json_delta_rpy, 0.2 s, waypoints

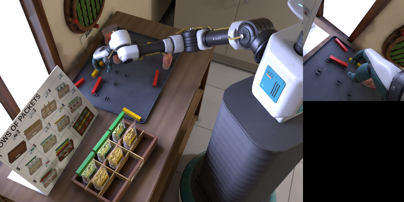R 460 -590 905, -1 5 -100, 66 -75 -5, 32, tips 15 23 124, 24 70 125, 6 70 125, -10 40 66, -22 39 60. Base. Camera 720 392 2044, -27 -51 -82, -89 46 0

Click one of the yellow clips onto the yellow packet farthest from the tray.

{"arm": {"position": {"x": 4.2, "y": -52.8, "z": -7.0}, "rotation": {"roll": 0.1, "pitch": 1.1, "yaw": 4.0}, "grip": 0.34, "thumb": {"thumb_x": 0.0, "thumb_y": 0.1, "thumb_z": 0.0}, "index": {"index_x": -0.7, "index_y": -0.2, "index_z": -0.1}, "middle": {"middle_x": -0.7, "middle_y": -0.1, "middle_z": -0.1}, "little": {"little_x": 0.2, "little_y": 0.0, "little_z": 0.1}}, "base": {"forward": -0.2, "left": 0.1, "turn_left": 0.0}}
